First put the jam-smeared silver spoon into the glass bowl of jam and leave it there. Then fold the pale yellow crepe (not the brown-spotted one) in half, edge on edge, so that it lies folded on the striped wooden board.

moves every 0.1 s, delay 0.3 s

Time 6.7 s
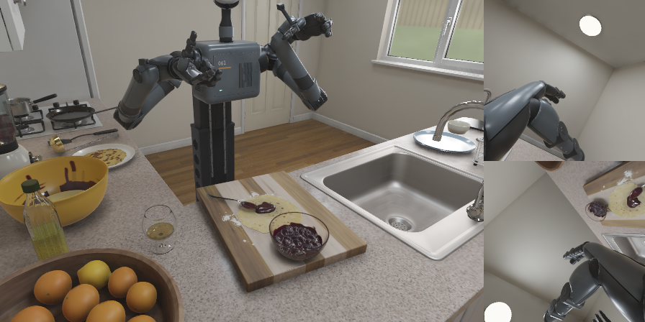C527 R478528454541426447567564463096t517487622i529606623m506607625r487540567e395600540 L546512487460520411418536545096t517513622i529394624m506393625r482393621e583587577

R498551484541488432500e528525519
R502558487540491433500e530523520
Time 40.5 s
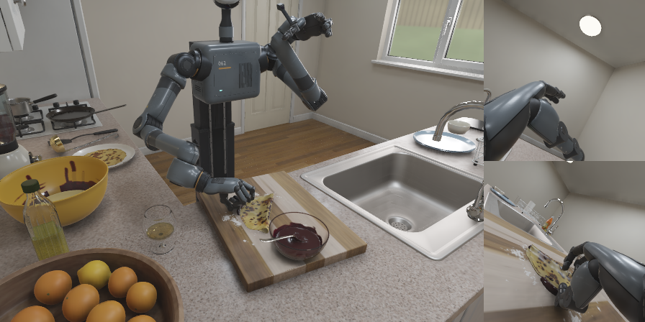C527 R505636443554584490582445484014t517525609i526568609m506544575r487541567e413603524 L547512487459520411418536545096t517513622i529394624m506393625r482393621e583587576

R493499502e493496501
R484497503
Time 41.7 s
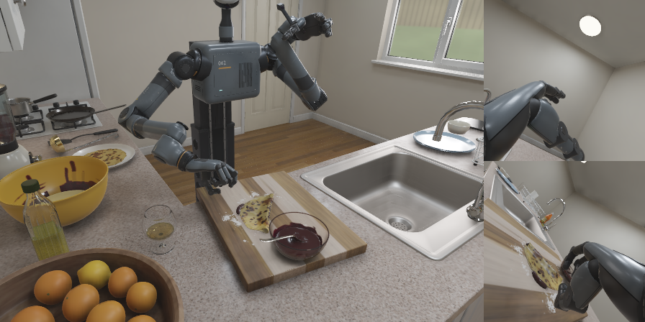C527 R490622447545581461586449492015t517525608i526568609m506544575r487541567e394597537 L547512487459520411418536545096t517513622i529394624m506393625r482393621e583587577

R495483504485505504500
R496485503486504503500
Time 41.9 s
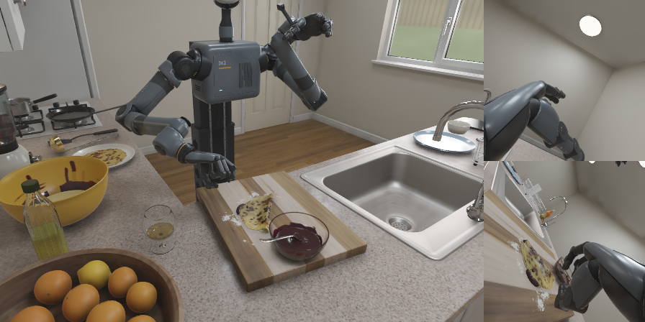C527 R488617448539575446588452496015t517525608i526568609m506544575r487541567e391597541 L546512487459520411418536545096t517513622i529394624m506393625r482393621e583587577

R496487502488504503500
R496489502490503503500
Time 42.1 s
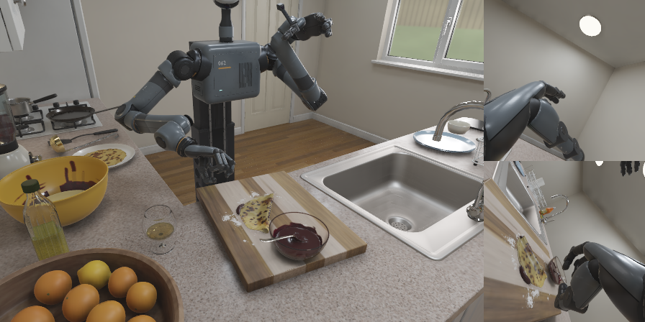C527 R487613448535571439589454498015t517525608i526568609m506544575r487541567e391598545 L546512487459520411418536545096t517513622i529394624m506393625r482393621e583587577

R497492502492502502500
R498494502494502501500
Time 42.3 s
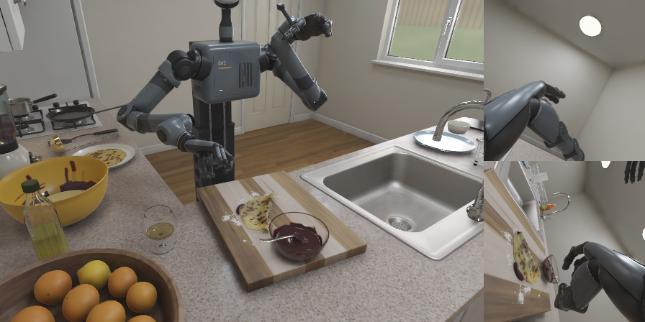C527 R486610448532565431590456500015t517525608i526568609m506544575r487541567e392601548 L547512487459520411418536545096t517513622i529394624m506393625r482393621e583587577

R499496501
hold
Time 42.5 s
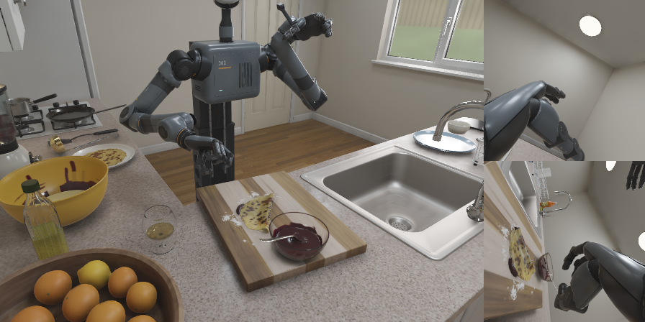C527 R485607449529560426591458501015t517525608i526568609m506544575r487541567e392602550 L547512487459520411418536545096t517513622i529394624m506393625r482393621e583587577

hold
hold
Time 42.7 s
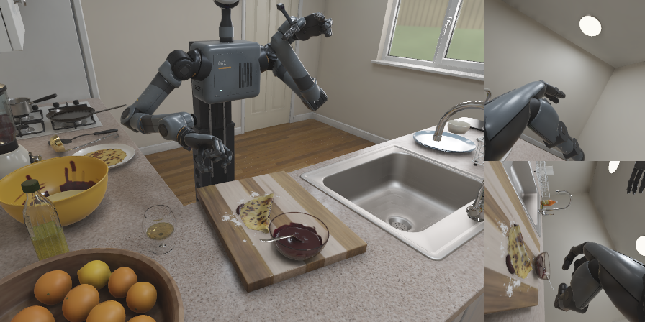C527 R484606449528558423591458501015t517525608i526568609m506544575r487541567e393603551 L546512487459520411418536545096t517513622i529394624m506393625r482393621e583587577

hold
hold
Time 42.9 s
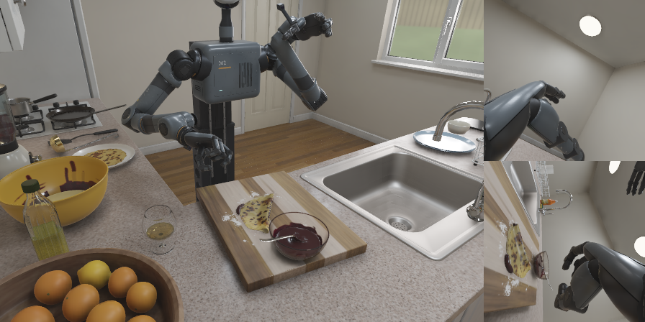C527 R484606449528558423591458501015t517525608i526568609m506544575r487541567e393603551 L547512487459520411418536545096t517513622i529394624m506393625r482393621e583587577

R500500500499500501500
hold
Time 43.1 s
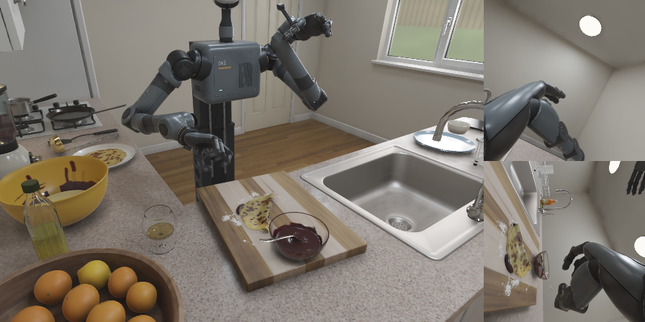C527 R484606449528558423591458501015t517525608i526568609m506544575r487541567e393603551 L546512487459520411418536545096t517513622i529394624m506393625r482393621e583587577

R500500500500500500500
hold
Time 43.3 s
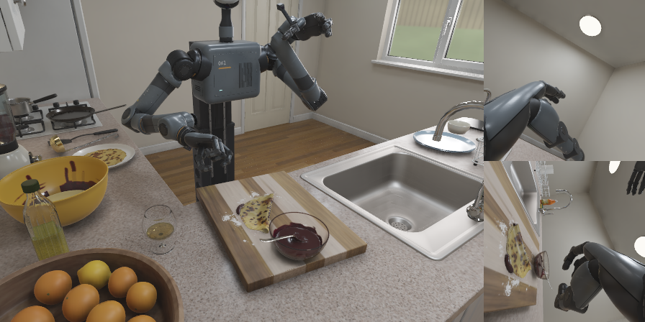C527 R484606449528558423591458501015t517525608i526568609m506544575r487541567e393603551 L546512487459520411418536545096t517513622i529394624m506393625r482393621e583587577

hold
hold
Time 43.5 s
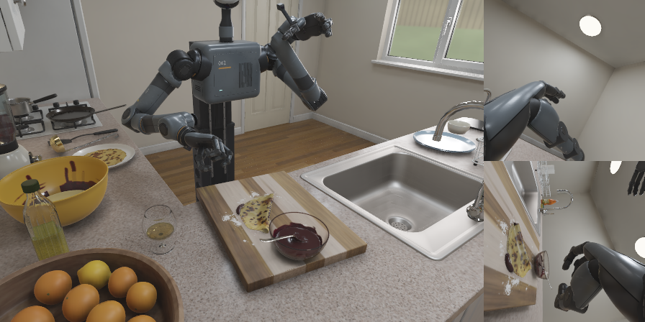C527 R484606449527557423591459502015t517525608i526568609m506544575r487541567e393603551 L547512487459520411418536545096t517513622i529394624m506393625r482393621e583587577

hold
hold
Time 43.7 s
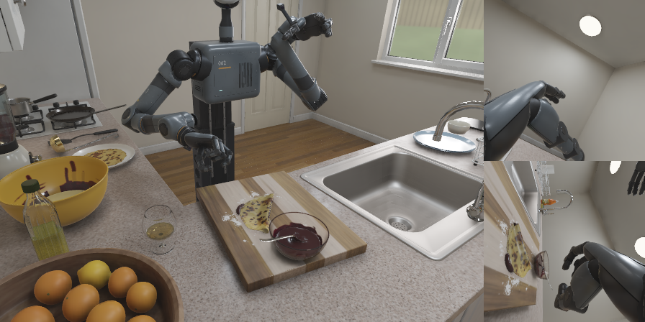C527 R484606449527557423591459502015t517525608i526568609m506544575r487541567e393603551 L547512487459520411418536545096t517513622i529394624m506393625r482393621e583587577

hold
hold
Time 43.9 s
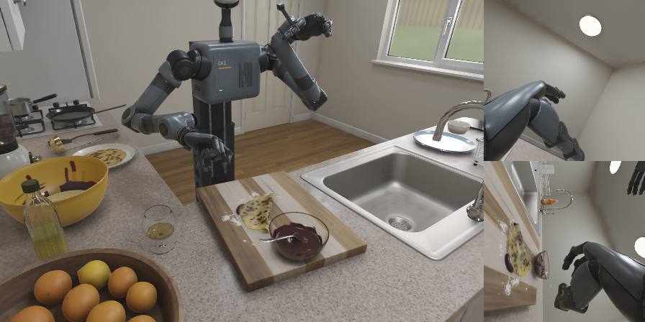C527 R484606449527557423591459502015t517525608i526568609m506544575r487541567e393603551 L547512487459520411418536545096t517513622i529394624m506393625r482393621e583587577

hold
hold
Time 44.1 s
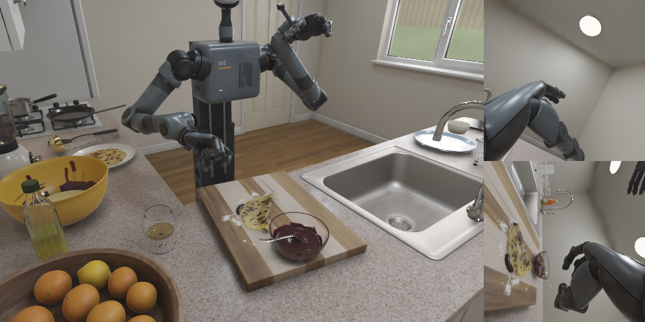C527 R484606449527557423591459502015t517525608i526568609m506544575r487541567e393603551 L547512487459520411418536545096t517513622i529394624m506393625r482393621e583587577

done
